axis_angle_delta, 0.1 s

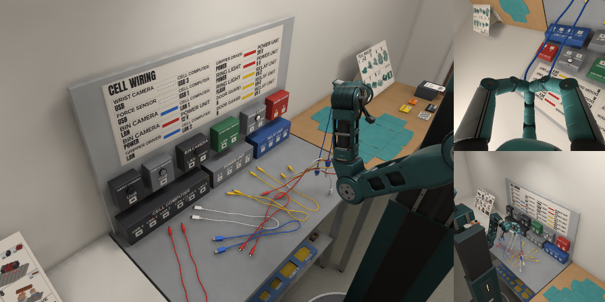R -196 -390 469, -67 -58 -47, 69 -72 -10, 0, tips 0 -7 138, 6 4 137, -8 4 139. Base. Camera 803 -62 976, -61 -51 -61, -64 77 1

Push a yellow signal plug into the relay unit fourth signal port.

position: -0.3 -0.1 -0.2; gripper: 0.7; thumb: 0.0 1.5 -1.2; index: -1.8 -1.0 -1.7; middle: 2.0 -1.2 -1.8
base: 0.0 0.0 0.0
